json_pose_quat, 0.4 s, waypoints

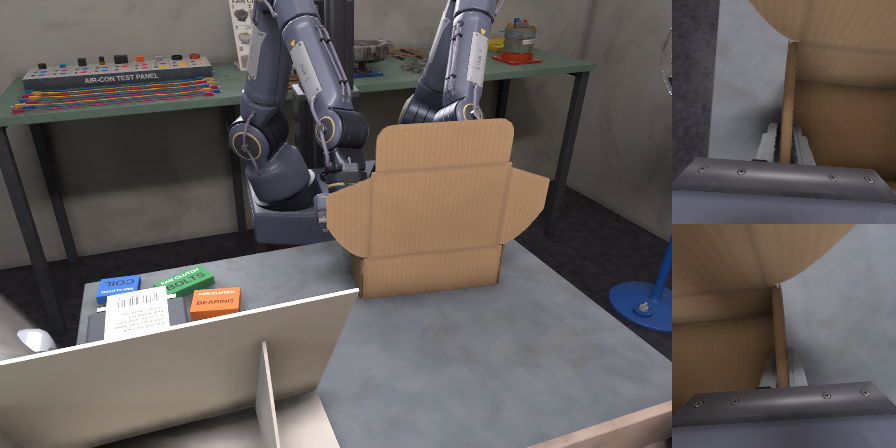R 508 -94 22, 48 -2 -87, -5 -100 0, 9. L 495 128 23, 57 -3 -82, -5 -100 0, 18. Base. Camera 1225 -286 495, -86 19 -47, 22 97 -1
{"right": {"position": [0.508, -0.094, 0.022], "rotation": [0.005, 0.968, -0.025, 0.250], "gripper": 0.009}, "left": {"position": [0.495, 0.128, 0.023], "rotation": [0.008, 0.954, -0.026, 0.298], "gripper": 0.018}, "base": [0.000, 0.000, 0.000]}

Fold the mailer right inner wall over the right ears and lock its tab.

{"right": {"position": [0.505, -0.096, 0.005], "rotation": [0.005, 0.964, -0.024, 0.266], "gripper": 0.007}, "left": {"position": [0.516, 0.124, 0.034], "rotation": [0.008, 0.962, -0.027, 0.273]}}
